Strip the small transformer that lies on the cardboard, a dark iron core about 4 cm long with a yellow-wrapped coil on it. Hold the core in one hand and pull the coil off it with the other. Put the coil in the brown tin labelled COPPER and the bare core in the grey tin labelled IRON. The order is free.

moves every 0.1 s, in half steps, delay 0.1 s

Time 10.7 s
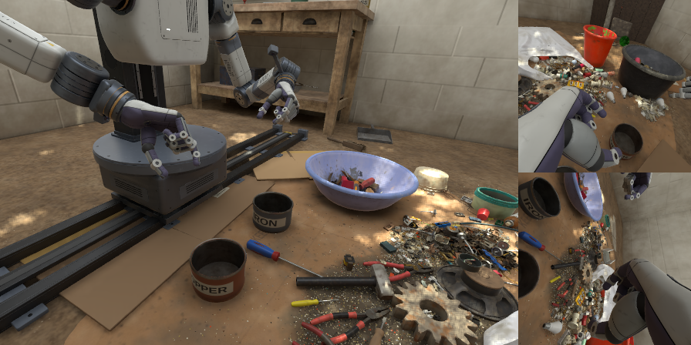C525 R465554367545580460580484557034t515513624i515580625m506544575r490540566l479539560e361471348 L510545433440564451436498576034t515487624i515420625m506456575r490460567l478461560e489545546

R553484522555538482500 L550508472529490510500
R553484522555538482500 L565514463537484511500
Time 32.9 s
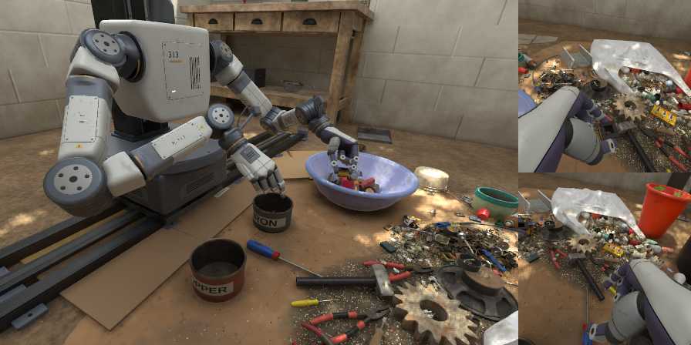C525 R513583399539589523559495419040t515509625i515584625m506544574r490540566l478539560e418566360 L562577417493574433402506517012t514472624i515437625m506455562r490457556l478459551e520571531

R472464390509528491500e431462463 L405532433517528489500
R470466389507528488500 L404534437517528489500
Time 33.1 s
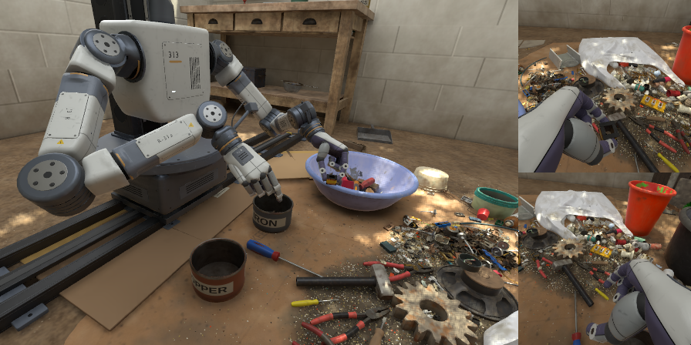C525 R510579388544587522551497414040t515509625i515584625m506544574r490540566l478539560e411563356 L553580411490578438404508526012t514472624i515437625m506455562r490457556l478459551e519572526

R468468389507528488500 L402536439517528489500
R464470389509526489500 L400536440517528489500
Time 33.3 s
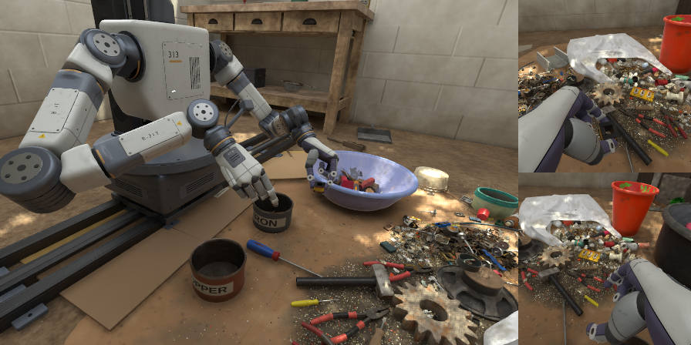C525 R507576378549585520543497410040t515509625i515584625m506544574r490540566l478539560e404559353 L544584405487582444407510535012t514472624i515437625m506455562r490457556l478459551e518573522

R464472389507526488500e424448474 L400536442517526489500
R462474389505526488500 L400536442515526489500
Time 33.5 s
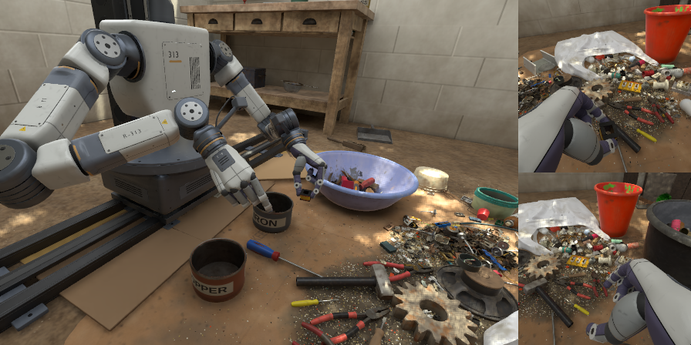C525 R504573367554582518535498406040t515509625i515584625m506544574r490540566l478539560e397556350 L534587400485585450411511544012t514472624i515437625m506455562r490457556l478459551e517574517

R462474391505524486500 L400538446515526491500e484506443
R462478395505522486500 L400540448515526491500e482504443
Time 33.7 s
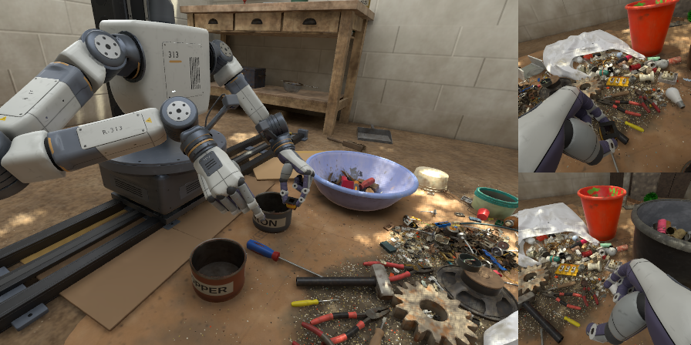C525 R500571357558580515527499404040t515509625i515584625m506544574r490540566l478539560e390550348 L524591395485588455415512552012t514472624i515437625m506455562r490457556l478459551e515576511

R463478399505522488500 L395540450517524491500e479504438
R470484422503518490500 L397540452517524489500e473506438
